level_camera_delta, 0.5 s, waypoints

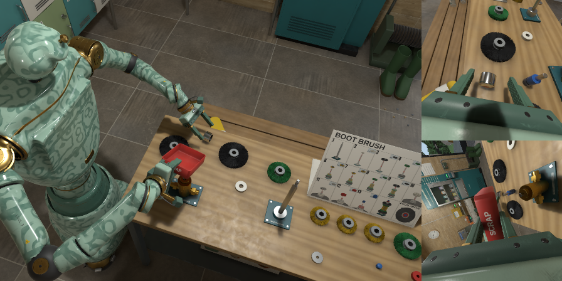R -58 959 565, 40 49 78, -22 87 -43, 34. L 48 1146 864, 65 67 -36, -49 1 -87, 74. Base. Camera 1994, 5 82 58, 100 -6 0

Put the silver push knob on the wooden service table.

R500500500500500500491 L510548501500500500500 B500500500
